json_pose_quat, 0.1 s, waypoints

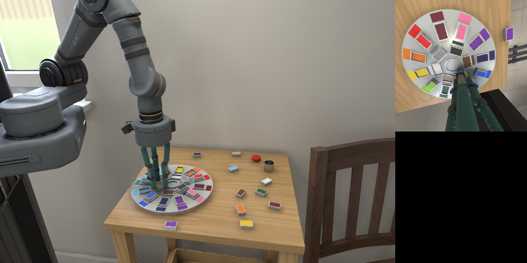R 353 -52 36, -1 0 -100, 5 -100 0, 23. Base. Camera 307 -753 500, 22 89 -41, 97 -26 -4
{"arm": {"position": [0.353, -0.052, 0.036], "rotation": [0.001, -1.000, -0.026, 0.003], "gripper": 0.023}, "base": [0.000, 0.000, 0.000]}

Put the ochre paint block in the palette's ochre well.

{"arm": {"position": [0.353, -0.052, 0.033], "rotation": [0.001, -1.000, -0.027, 0.002], "gripper": 0.029}}
